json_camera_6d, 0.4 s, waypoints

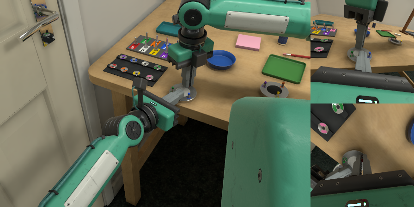R 90 -60 825, 0 74 68, 86 -35 38, 5. L 62 -24 792, 64 -41 65, 76 43 -48, 0. Camera 1339, 0 -74 -68
{"right": {"position": [0.090, -0.060, 0.825], "rotation": [-0.517, -0.578, 0.631, 0.856, -0.350, 0.381], "gripper": 0.005}, "left": {"position": [0.062, -0.024, 0.792], "rotation": [0.085, -0.803, -0.590, 0.764, 0.433, -0.479], "gripper": 0.000}}

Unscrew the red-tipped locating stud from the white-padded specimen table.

{"right": {"position": [0.091, -0.060, 0.826], "rotation": [-0.135, -0.664, 0.736, 0.991, -0.093, 0.099], "gripper": 0.020}, "left": {"position": [0.060, -0.016, 0.800], "rotation": [0.101, -0.816, -0.569, 0.764, 0.430, -0.481], "gripper": 0.000}}
